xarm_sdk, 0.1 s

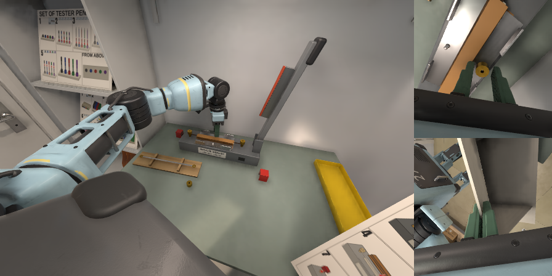R 353 -311 281, -41 28 -87, 72 -49 -50, 3. L 627 333 89, 1 -1 -100, 77 64 0, 29. Base. Head 37 39. Camera 173 51 484, 62 46 -63, 60 -80 0
right.set_servo_cartesian([352.6, -311.5, 281.0, -150.0, 0.1, 55.9])
right.set_gripper_position(21)
left.set_servo_cartesian([626.9, 333.5, 89.1, 179.9, 1.1, 129.7])
left.set_gripper_position(227)
base.move(0.0, 0.0, 0.0)
head.move(36.7, 39.0)

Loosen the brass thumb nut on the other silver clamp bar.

right.set_servo_cartesian([352.5, -311.3, 282.0, -149.8, 0.1, 55.9])
right.set_gripper_position(2)
left.set_servo_cartesian([626.7, 333.7, 89.1, 179.5, 0.9, 102.2])
base.move(-0.2, 0.0, 0.0)
head.move(36.6, 39.0)
